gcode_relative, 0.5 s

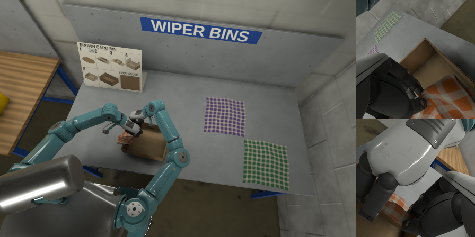R 522 -81 963, -12 7 -99, 2 100 7, 0, tips 16 35 125, 20 49 125, 4 49 126. L 455 -83 963, 0 6 -100, 1 100 6, 0, tips 16 -41 122, 21 -57 124, 4 -56 124. Base. Camera 108 -361 1978, 44 5 -90, 20 -98 5

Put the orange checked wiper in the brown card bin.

T1 G91 G1 X-0.9 Y-24.7 Z-23.9 A0.9 B-0.3 C0.0 S0.0
T2 G91 G1 X0.2 Y-23.7 Z-23.0 A1.2 B-0.1 C0.0 S0.0
